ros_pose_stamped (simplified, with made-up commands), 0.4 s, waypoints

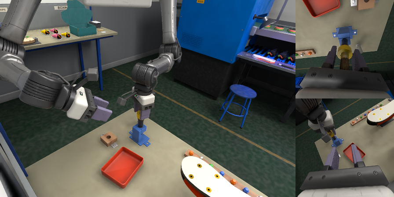R 443 -192 1093, 8 83 -56, 100 -9 0, 36. L 368 -19 977, 0 0 -100, -100 -3 0, 44. Base. Camera 858 -296 1430, -71 43 -56, 47 88 8
right_pose: {position: {x: 0.4432, y: -0.1923, z: 1.0931}, orientation: {x: -0.653, y: -0.594, z: -0.347, w: 0.317}}
right_gripper: {position: 0.0362}
left_pose: {position: {x: 0.3684, y: -0.0189, z: 0.9772}, orientation: {x: 0.717, y: -0.697, z: 0.000, w: 0.000}}
left_gripper: {position: 0.0436}
base: {forward: 0.0000, left: 0.0000, turn_left: 0.000}

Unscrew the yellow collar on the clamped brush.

right_pose: {position: {x: 0.4434, y: -0.1923, z: 1.0931}, orientation: {x: -0.653, y: -0.594, z: -0.347, w: 0.317}}
left_pose: {position: {x: 0.3681, y: -0.0191, z: 0.9785}, orientation: {x: 0.604, y: -0.797, z: -0.001, w: 0.001}}
left_gripper: {position: 0.0532}
base: {forward: -0.0001, left: 0.0000, turn_left: 0.000}
